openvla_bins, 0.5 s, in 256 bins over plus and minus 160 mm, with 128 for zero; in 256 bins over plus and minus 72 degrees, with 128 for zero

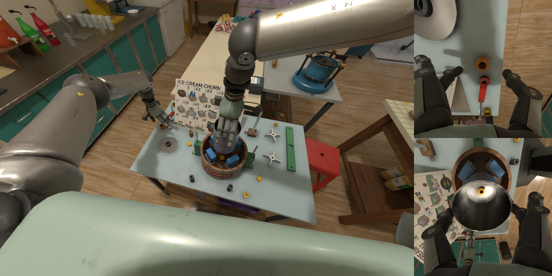R 81 -47 547, -1 57 82, -26 79 -55, 103, tips 0 -63 145, 23 86 142, 0 57 147, -23 78 145. L -302 -101 879, 4 58 82, -92 -31 26, 75, tips 0 47 145, 23 -96 134, 0 -46 147, -23 -102 129. Base. Camera 736, 0 -56 -83

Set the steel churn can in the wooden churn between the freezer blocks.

131 139 143 127 128 128 177 128 128 128 128 128 128 128 128 128 128 128 128 128 128 128 128 128 128 154 128 128 128 128 128 128 128 128 128 128 128 128 128 128 128
